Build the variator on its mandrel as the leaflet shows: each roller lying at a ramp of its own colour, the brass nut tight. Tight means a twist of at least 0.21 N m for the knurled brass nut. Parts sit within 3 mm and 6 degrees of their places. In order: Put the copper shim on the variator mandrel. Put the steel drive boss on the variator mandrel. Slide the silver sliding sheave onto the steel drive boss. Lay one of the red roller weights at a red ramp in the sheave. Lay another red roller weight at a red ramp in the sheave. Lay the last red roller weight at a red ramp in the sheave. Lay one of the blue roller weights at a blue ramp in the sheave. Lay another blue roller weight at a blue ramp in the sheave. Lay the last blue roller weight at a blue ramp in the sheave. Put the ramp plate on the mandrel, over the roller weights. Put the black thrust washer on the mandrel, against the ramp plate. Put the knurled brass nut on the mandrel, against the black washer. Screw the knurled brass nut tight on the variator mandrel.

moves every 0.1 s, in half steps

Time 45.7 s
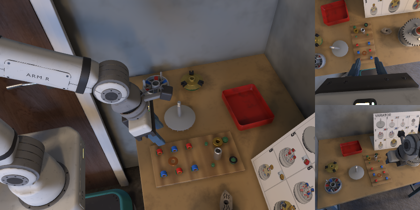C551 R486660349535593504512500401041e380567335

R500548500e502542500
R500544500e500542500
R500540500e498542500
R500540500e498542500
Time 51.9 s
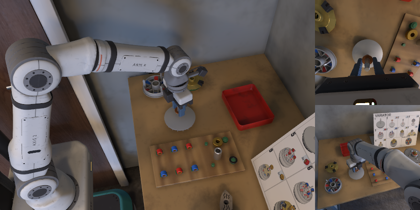C551 R497698397501600501549500413031e423600356

R500538498
R500522498
hold
hold
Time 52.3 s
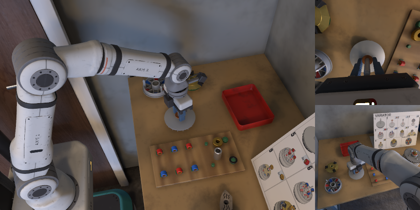C551 R497703397501600500549500413031e425601357

R500500498500500500514
R500500498500500500506
hold
hold
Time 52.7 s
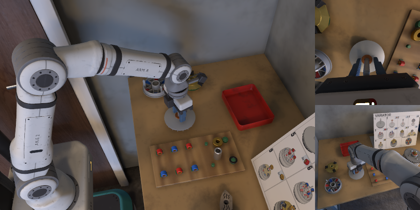C551 R498703397501600500549500413037e425601357

R500494500
R500468500
R500434500
R500410500
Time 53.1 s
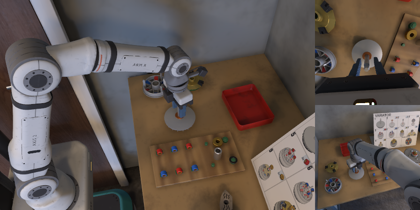C551 R497694397501600500549500413037e423600355

R502404498500502500500
R517428477502508492500
R536460453503514484500
R558488430505518478500
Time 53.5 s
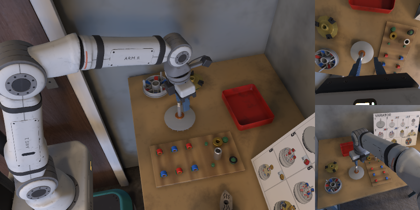C551 R503681390509600502543498410037e417597351

R569506416505522476500
R573520410507522474500
R573526410509522474500
R573532410509522474500
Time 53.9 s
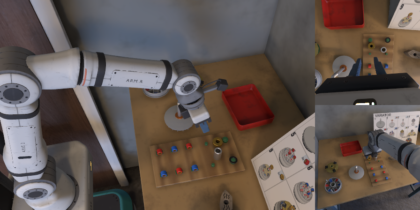C551 R518685371528596505527497404037e418597345

R569538416509520476500
R552542436507516480500
R533542457506512486500
R515528479
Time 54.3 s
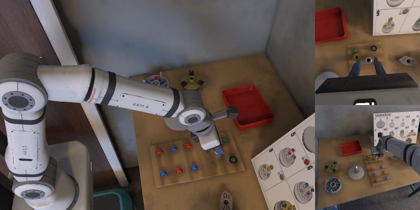C551 R528693359540591507516500401037e422598342

R506510492500502496500
hold
hold
R500522502
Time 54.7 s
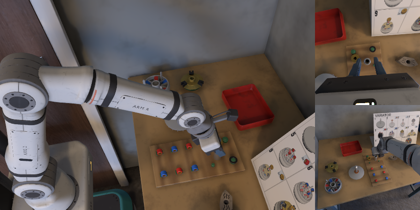C551 R528694359541591506516499401037e423598342

R500542504
R500546502
R500536500
R498522500
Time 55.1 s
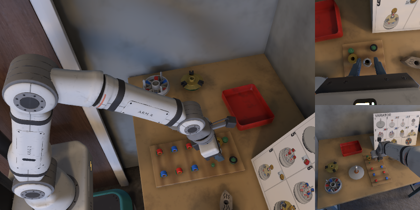C551 R528703359541591506516499401037e427600343

R500508500
hold
hold
R500498500500500500463
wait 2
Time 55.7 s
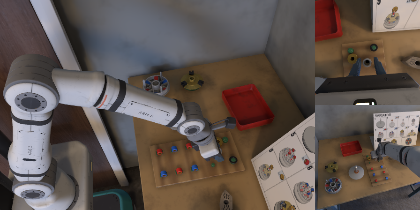C551 R528703359541591506516499401036e427600343

R500500500
hold
hold
R500496500
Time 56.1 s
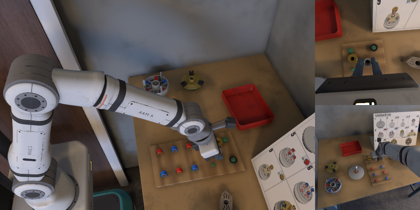C551 R528703359541591506516499401023e427600343

R496478504500498500500
R492454512500496500500
R475438533500490500500
R458432555500484502500
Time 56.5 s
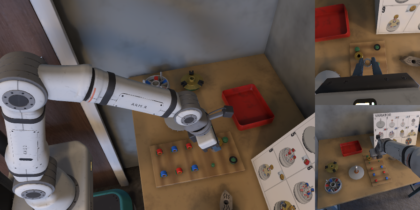C551 R526695362541591507520499402023e422598343

R444434570500482502500
R441440576502480500500
R439446580502480500500
R437448582500480500500
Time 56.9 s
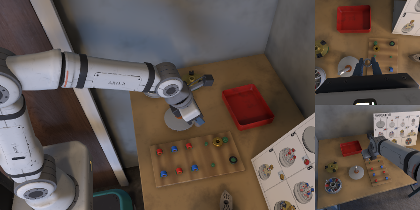C551 R512681380539591514535499406023e409594343

R435456584500480500500
R437466582502480500500
R450486568502482500500
R466504549500486502500
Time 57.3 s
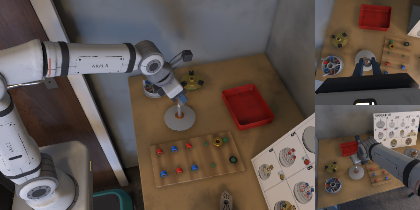C551 R501675394537591519546499411023e401593343

R481508525
R492504508
R498500500502500500500
hold
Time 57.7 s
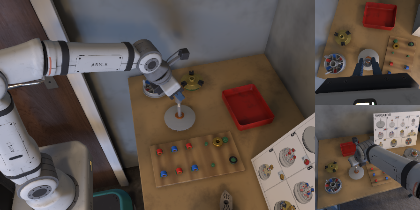C551 R499676398536591520549500413023e401593343

hold
R502504500
R504510502498500500500
R502520502
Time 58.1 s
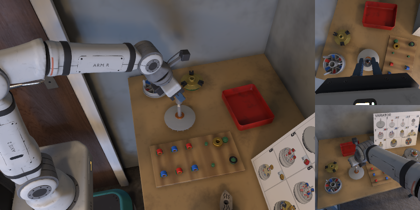C551 R499678398536591519549499413023e402593344

R500528500
R500536498
R500542500
R498552500
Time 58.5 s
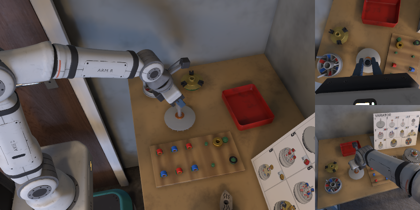C551 R499686398536591519549499413023e404594345

R500558500
R500552498
R500540498
R500520500
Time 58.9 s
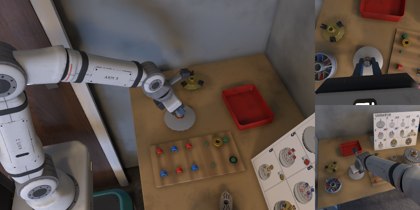C551 R499696398536591520549499413023e409595348

hold
hold
R500502500500500502516
hold
hold
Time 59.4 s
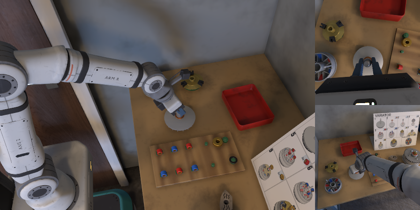C551 R499696398535591520549500413029e409595348

hold
hold
hold
R500482500
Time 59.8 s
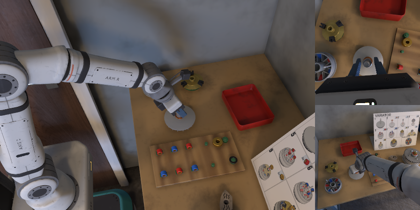C551 R499697398535592520549500413039e409595348

R500450500
R498426504500498498500
R492420510500496500500
R479440535500490502500
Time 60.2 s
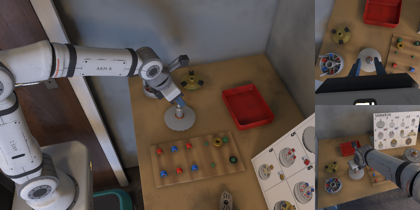C551 R498683399535591520550500413039e404593345

R458472567500480500500
R445502592498476500500
R439516600500476502500
R439528600500476502500
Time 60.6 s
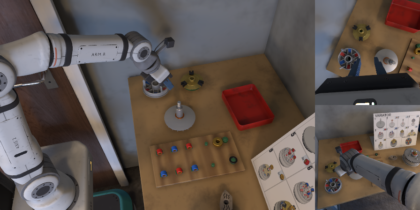C551 R486682419531592525564499424039e403594348

R441536598500476500500
R449540584502478500500
R462542561502484500500
R477532535502490500500
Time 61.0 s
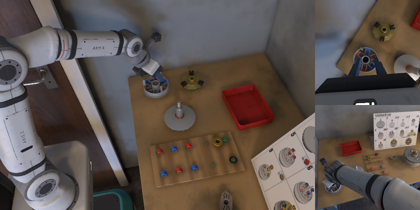C551 R477690435527592529574499433039e405595355

R490516514
R498504502
hold
hold
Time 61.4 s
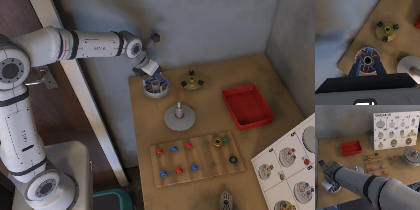C551 R476692436527592530575500434039e406595356

R500522500
R500544500
R500552502
R500540500
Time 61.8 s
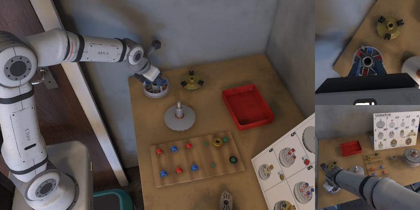C551 R476700436527592530575500434039e408597359

R500524500
hold
hold
hold
R500500500500500500461
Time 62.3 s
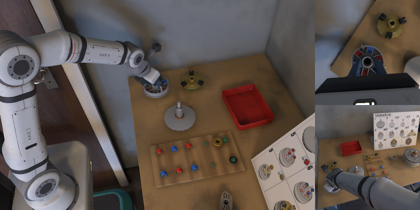C551 R476702436527592530575500434039e410597360

hold
hold
hold
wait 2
R500486498
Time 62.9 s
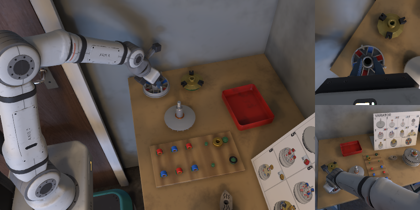C551 R476702436527592530575500434033e410597360

R500464498
R506440490500502500500
R517424471500508500500
R530422449500516500500
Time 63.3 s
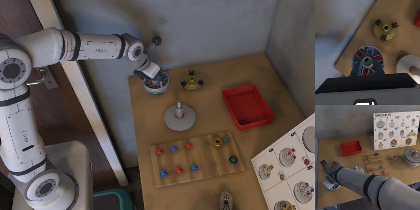C551 R477694434527592529574500433033e406595355

R542426431500520500500
R549432420500522500500
R553440412500522500500
R555452408500524500500
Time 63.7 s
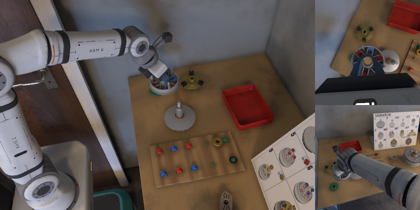C551 R488677417531592525562500422033e401593347

R559464404500524498500
R551486416500522498500
R536512439500516498500
R521522467498510498500
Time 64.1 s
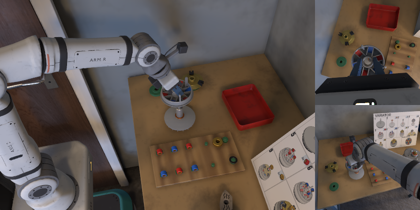C551 R498674400535591520550500413033e401593344

R508514486
hold
hold
hold
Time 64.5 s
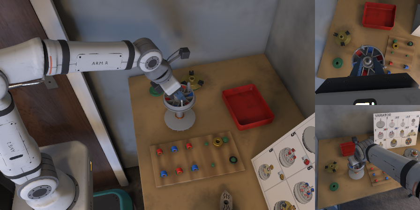C551 R499676398536591519548499412033e401593344

R500512500
R500526500502500500500
R500532500
R498530500
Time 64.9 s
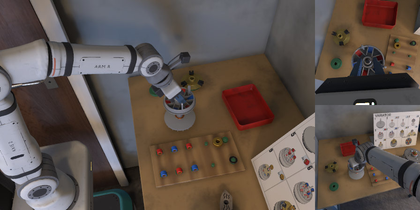C551 R499680398536591519548500412033e403593344

R498532500
R498534500
R500540498
R498548498
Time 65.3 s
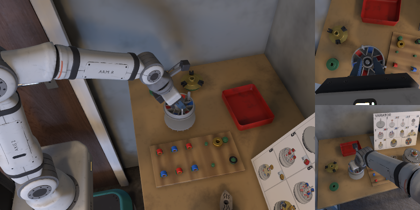C551 R499688398536591520548500412033e405594346

R500544500
R500534500
R498516500
hold
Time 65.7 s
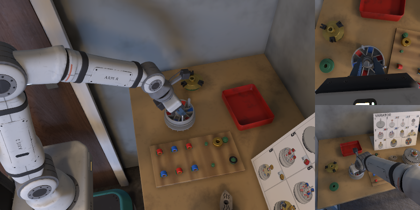C551 R499696398536591520548500412033e409595348

hold
R500500498500500500514
R500500498500500500505
hold
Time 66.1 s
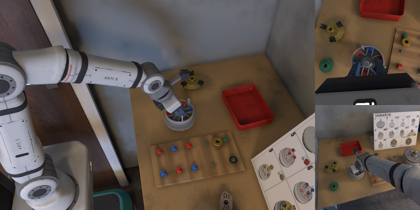C551 R499696398536591520548500412038e409595348

hold
R500480500
R500446500
R502422492500502500500
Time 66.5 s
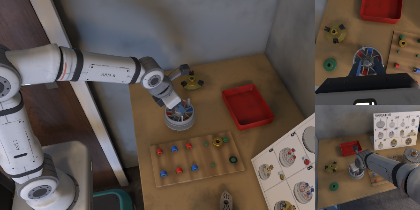C551 R499689398536591520548500412038e406594346

R505418474500508502500
R514448443498518502500
R521496411498526502500
R525540395498528502500
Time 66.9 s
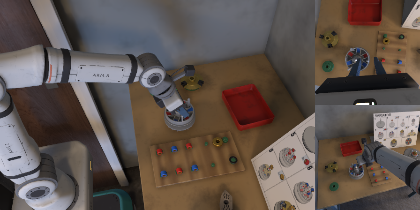C551 R502682383537592514535500406038e401593342

R523568397498528502500
R517578421498522502500
R510576452500514500500
R505556476500508500500
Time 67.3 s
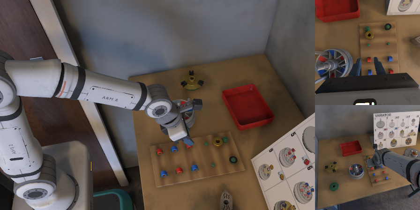C551 R505696370537592509522500403038e407594342

R502526492
hold
hold
hold
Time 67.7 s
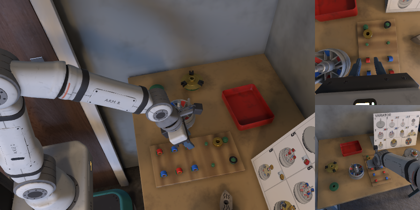C551 R506699369538592508521500402038e409594342

R500516500498500500487
R500532500
R500536500
R498530498
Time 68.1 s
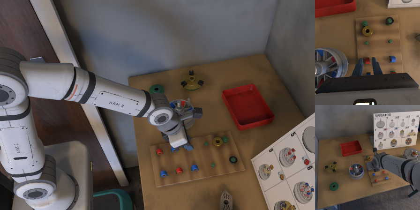C551 R506704369537592507521499402025e412595343

hold
R500504500
R500500500
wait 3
R500500500500500500475
